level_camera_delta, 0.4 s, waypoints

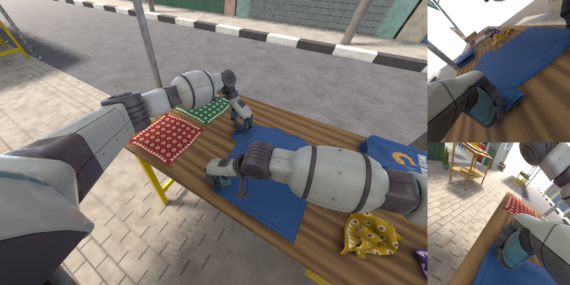R 16 599 319, -1 100 0, -84 -1 54, 0, tips 23 54 149, 30 72 152, 6 72 152. L 134 600 642, 0 100 0, -83 0 56, 0, tips 23 -53 148, 30 -70 152, 6 -73 151. Base. Head 30 48. Camera 1418, 0 74 67, 100 0 0

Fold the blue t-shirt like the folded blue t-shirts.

R504504498500500500500t501514495i499488496m500495499 L504504497500500500500t501487496i499511497m500505500 B500500500
